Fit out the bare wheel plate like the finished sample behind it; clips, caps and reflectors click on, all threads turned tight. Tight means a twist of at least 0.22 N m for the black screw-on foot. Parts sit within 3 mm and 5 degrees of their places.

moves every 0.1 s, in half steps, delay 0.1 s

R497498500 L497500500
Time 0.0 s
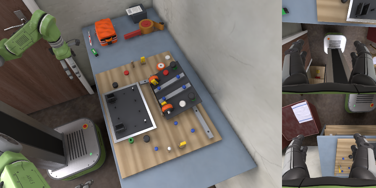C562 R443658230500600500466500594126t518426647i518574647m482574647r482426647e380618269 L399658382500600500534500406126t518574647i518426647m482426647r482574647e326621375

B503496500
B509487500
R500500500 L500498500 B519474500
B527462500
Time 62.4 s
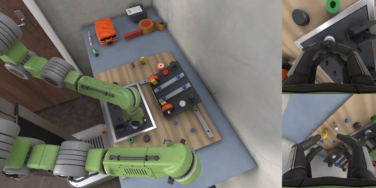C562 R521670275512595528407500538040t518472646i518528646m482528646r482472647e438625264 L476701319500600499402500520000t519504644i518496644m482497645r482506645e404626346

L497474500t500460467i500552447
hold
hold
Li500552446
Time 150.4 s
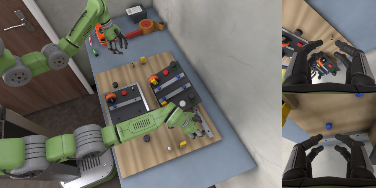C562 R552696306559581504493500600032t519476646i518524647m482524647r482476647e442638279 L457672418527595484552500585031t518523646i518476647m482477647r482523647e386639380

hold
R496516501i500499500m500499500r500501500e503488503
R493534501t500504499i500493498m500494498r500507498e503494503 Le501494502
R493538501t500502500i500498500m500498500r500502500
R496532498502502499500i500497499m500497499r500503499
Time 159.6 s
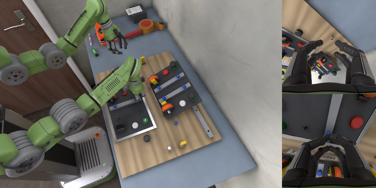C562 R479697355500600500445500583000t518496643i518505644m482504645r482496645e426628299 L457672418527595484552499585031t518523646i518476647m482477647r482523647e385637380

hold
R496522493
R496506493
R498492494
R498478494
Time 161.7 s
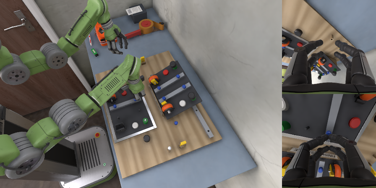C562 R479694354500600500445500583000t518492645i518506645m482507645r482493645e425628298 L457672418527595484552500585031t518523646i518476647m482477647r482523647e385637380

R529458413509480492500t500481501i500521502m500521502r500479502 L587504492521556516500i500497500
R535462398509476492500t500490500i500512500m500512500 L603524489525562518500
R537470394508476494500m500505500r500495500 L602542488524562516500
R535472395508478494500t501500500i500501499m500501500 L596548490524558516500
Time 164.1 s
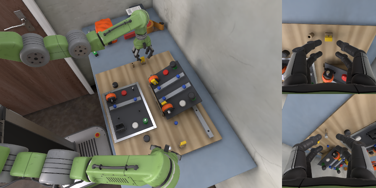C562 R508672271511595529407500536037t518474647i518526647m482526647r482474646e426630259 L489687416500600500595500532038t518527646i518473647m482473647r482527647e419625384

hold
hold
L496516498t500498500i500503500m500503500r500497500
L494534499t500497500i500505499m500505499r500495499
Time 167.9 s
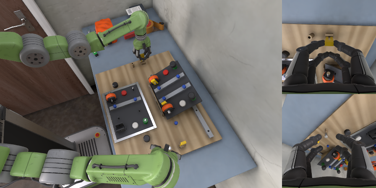C562 R508672272511595529407500536037t518474647i518526647m482526647r482474646e426630259 L488688416500600500595500532018t519517645i518483645m482495645r482505645e418626383

L477478467
L458458434
L441456411
L437464406
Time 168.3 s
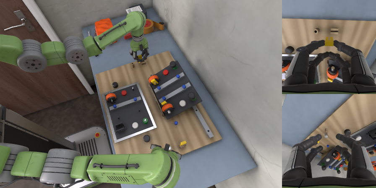C562 R508673272511595529407500536037t518474647i518526647m482526647r482474646e426630259 L484683408501600501595499532018t519517645i518483645m482495645r482505645e414630379

L436474405
L439478408
L440482407
L439484405
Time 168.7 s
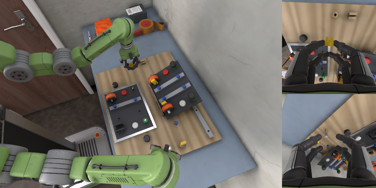C562 R508672272511595529407500536037t518474647i518526647m482526647r482474646e426630259 L470677387501600501595499532018t519517645i518483645m482495645r482505645e398637366

L438484404
L436484405
L436488405
L436492405
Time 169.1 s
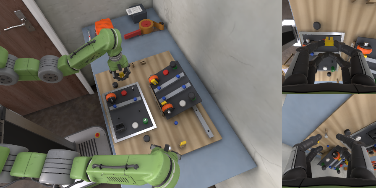C562 R508672272511595529407500536037t518474647i518526647m482526647r482474646e426630259 L459674370501600501595499532018t519517645i518483645m482495645r482505645e388637360

L439500405t500476488i501536479
L442508408
L450520424
L462530445
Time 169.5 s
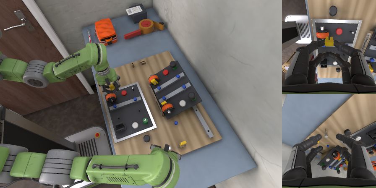C562 R508672272511595529407500536037t518474647i518526647m482526647r482474646e426630259 L446675350501600501595499532018t519517645i518483645m482495645r482505645e373637353

L477532470
L490526488
L496516498
L497506500
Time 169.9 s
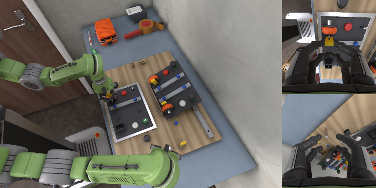C562 R508672272511595529407500536037t518474647i518526647m482526647r482474646e426630259 L444680346500600500595500532018t519517645i518483645m482495645r482505645e370639353

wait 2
Li501536479
Li501536479
Li501536479
Li501536479
Li501536479
Li501536479
L497502503i501536479
L498506504i501536479
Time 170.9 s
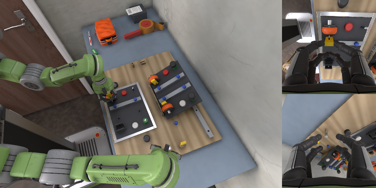C562 R508672272511595529407500536037t518474647i518526647m482526647r482474646e426630259 L444681346500600500595500532018t519517645i518483645m482495645r482505645e370640353

L498510504498498501500i501536479
L498512504i502536479
L497514503i502536479
L497514503i502536479
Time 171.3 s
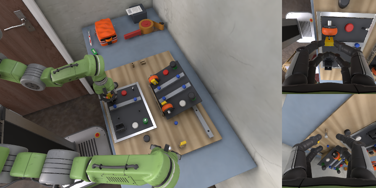C562 R508672272511595529407500536037t518474647i518526647m482526647r482474646e426630259 L443683347499600500594501533018t519517645i518483645m482495645r482505645e370641353

L497516503i502536479
L498518501i502536479
L498514501i502536479
Li502536479
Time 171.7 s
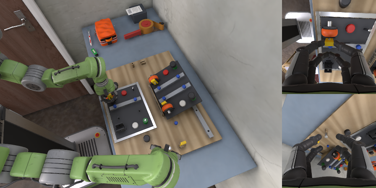C562 R508672272511595529407500536037t518474647i518526647m482526647r482474646e426630259 L443687347499600500594501533018t519517645i518483645m482495645r482505645e369643353

Li502536479e493484501
Re503502500 Li502536479e496484501
Li502536479
Li502536479
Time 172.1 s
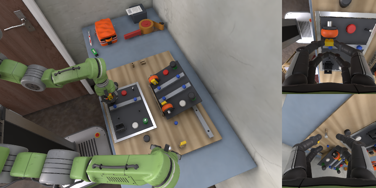C562 R508672272511595529407500536037t518474647i518526647m482526647r482474646e426630259 L443687347499600500594501533018t519517645i518483645m482495645r482505645e369642353

Li502536479
Li502536479
Li502536479
Li502536479
Li502536479
Li502536479
Li502536479
Li502536479
L498502501i502536479
L497510500i502536479
L497520500i502536479
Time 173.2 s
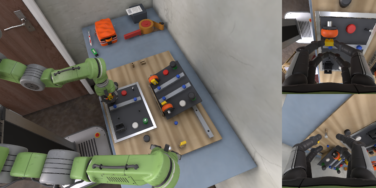C562 R508672272511595529407500536037t518474647i518526647m482526647r482474646e426630259 L443687347499600500594501533018t519517645i518483645m482495645r482505645e369641353

L497520500i502536479
L499516498i502536479
Li502536479
L498502501i502536479
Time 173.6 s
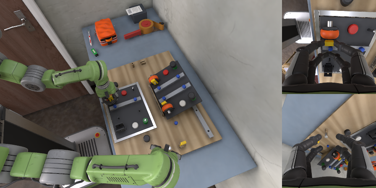C562 R508672272511595529407500536037t518474647i518526647m482526647r482474646e426630259 L443691347499600500594501533018t519517645i518483645m482495645r482505645e368643353

Li502536479
Li502536479
Lt500482492i502528486m500528483r500472483
Lt500494498i501510497m500510496r500490496
Lt500501500i500499500m500499500r500501500
Lt500501500
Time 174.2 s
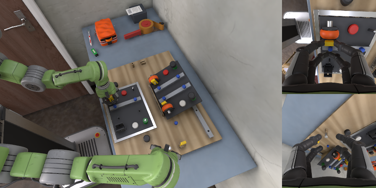C562 R508672272511595529407500536037t518474647i518526647m482526647r482474646e426630259 L444691347499600500594501533018t519518645i518483645m482495646r482505646e368643353

Lt500501499i500499499m500499499r500501499
Lt500502500i500499500m500499500r500501500
Lt500506500i500495500m500493500r500507500
Lt500508501i500492501m500486501r500514501
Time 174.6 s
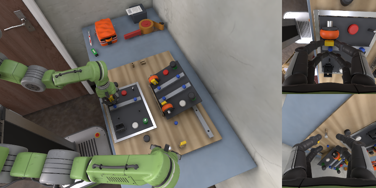C562 R508672272511595529407500536037t518474647i518526647m482526647r482474646e426630259 L444691347499600500594501533023t519520645i518481645m482492646r482507646e368643353

Lt500505501i500494501m500486501r500515501
Lt500501501i500498501m500490501
L497496500t500498500i500501500m500495500
L497480500t500497500i500502500
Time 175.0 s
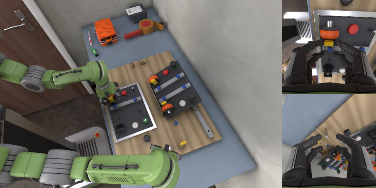C562 R508672272511595529407500536037t518474647i518526647m482526647r482474646e426630259 L444691347499600500594501533036t519527646i518474646m482479647r482522647e368643353

L497464500i500502500m500504500r500496500
L497470500502502499500t500496500i500504500m500505500r500494500
L497486500t500496500i500504500m500505500
L497496500502500499500t500496500i500504500m500505500r500494500
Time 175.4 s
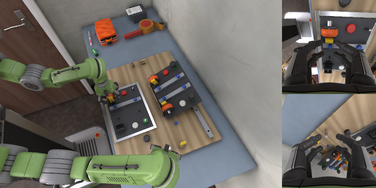C562 R508672272511595529407500536037t518474647i518526647m482526647r482474646e426630259 L443686347500600500595500532029t519522646i518478646m482481647r482519647e369641353

L500498500t500496500i500504500m500505500r500494500
Lt500496500i500504500m500505500r500494500
L498502501t500496500i500504500m500505500r500494500
Lt500496500i500504500m500505500r500494500
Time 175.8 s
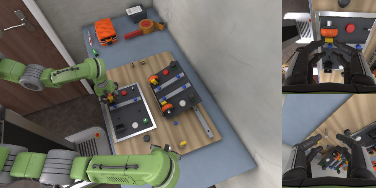C562 R508672272511595529407500536037t518474647i518526647m482526647r482474646e426630259 L444686347500600501595500533020t519518646i518482646m482485647r482514647e369641353

Lt500496501i500504501m500505500r500494500
L497500500t500496500i500504500m500505499r500494499
L497502500t500495500i500505500m500506500
L497508500t500495500i500506500r500497500
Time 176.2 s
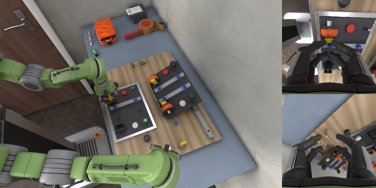C562 R508672272511595529407500536037t518474647i518526647m482526647r482474646e426630259 L444687347500600501595500533009t519512647i518487647m482492647r482506647e368641353

L498512501t500495500i500505500r500498500
L497518503t500495500i500506500
L496522501t500496498i500507497m500509496r500491496
L494528499t500481489i500527484m500530481r500470481
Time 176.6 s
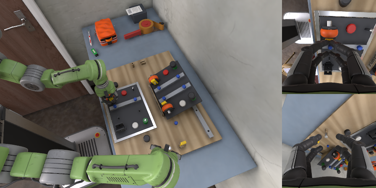C562 R508672272511595529407500536037t518474647i518526647m482526647r482474646e426630259 L444689347501600501595499533000t519507647i518493646m482493648r482507648e368642353

L493534501t500467476i500544463m500547459r500453459
L493534501t500461467i500551447m500553442r500447442
L490534501i500550449
L490534501t500463469
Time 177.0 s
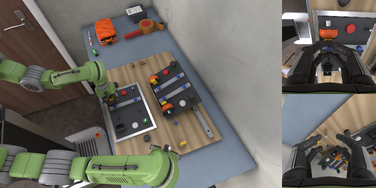C562 R508672272511595529407500536037t518474647i518526647m482526647r482474646e426630259 L444690347502600502595498533000t519503644i518495644m482496646r482504646e368643353

Li500550450
Lm500552444r500448444
hold
L490530501
L490516501
L492500499
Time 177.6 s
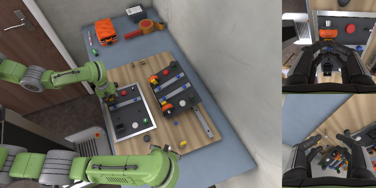C562 R508672272511595529407500536037t518474647i518526647m482526647r482474646e426630259 L444690347501600502595498532000t519503643i518495644m482496646r482504646e368643353

L493484501
L496470501
L496472501
hold
